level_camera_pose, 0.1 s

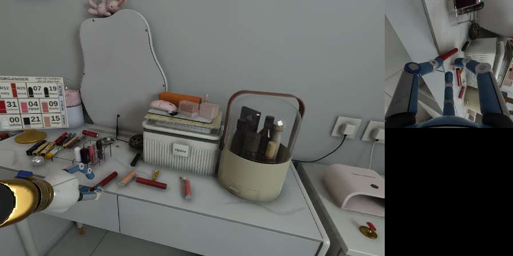R -246 376 437, 19 50 85, 72 -66 23, 27, tips 0 -22 146, 18 11 146, -18 11 146. Base. Camera 419, 3 39 92, 100 -9 0
R439594359519550585572434523027t500500500i500500500m500500500 B500500500

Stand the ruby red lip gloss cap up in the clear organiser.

R438597357520535592588453499027
